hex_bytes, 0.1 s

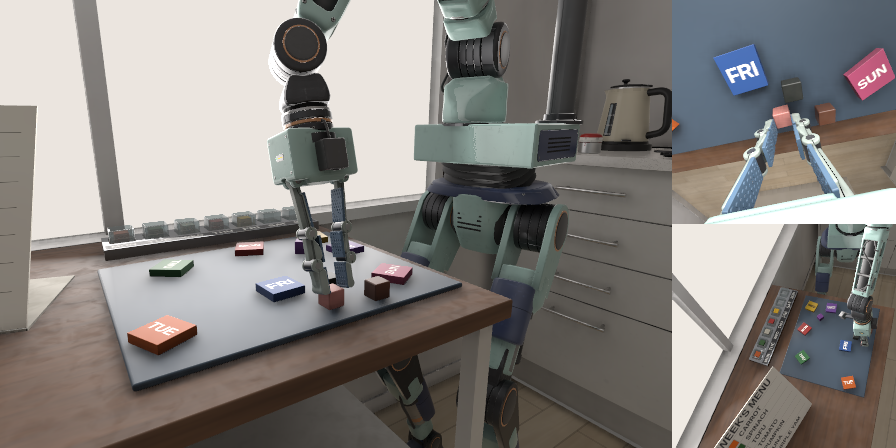R -6 183 498, 15 97 -19, 80 -1 60, 24. Base. Camera 235, 0 23 97, 100 0 0

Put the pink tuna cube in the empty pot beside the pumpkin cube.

7F68007DA800800800FFF800800800
